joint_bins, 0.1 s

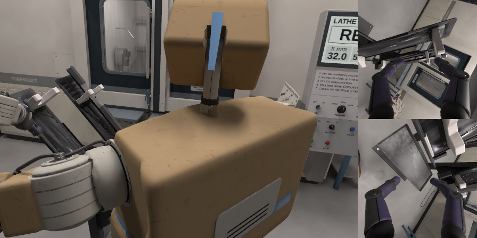R joints -5 12 -36 95 7 -43 28, 380 -115 753, 61 26 -75, 78 -1 63, 66, tips 0 -46 146, 0 36 147. L joints 68 54 -32 115 -75 -27 -50, 544 291 1207, 83 -29 -47, 53 18 83, 67, tips 0 46 146, 0 -37 147. Torso joints 563. Base. Camera -297 314 1525, 73 -55 -40, -59 -81 4

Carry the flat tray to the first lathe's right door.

134 126 119 124 138 131 115 107 128 130 128 128 130 128 162 120 91 114 126 130 149 108 128 126 128 128 125 128 129 128 128 128
